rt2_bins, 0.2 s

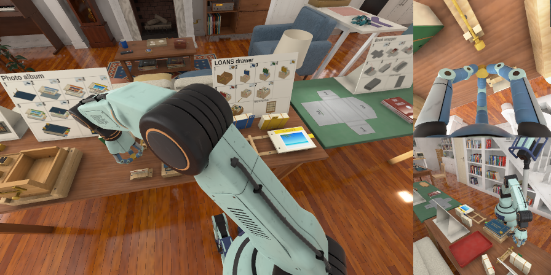R 378 455 890, -1 -1 -100, -87 -49 1, 19, tips 0 -17 147, 16 9 146, -15 8 147. Base. Head -10 55. Camera 49 197 1421, 57 -10 -82, -17 -98 0

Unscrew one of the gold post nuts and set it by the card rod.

0 128 128 113 128 128 128 247 128 127 128 130 129 129 126 129 129 128 128 128 128 128
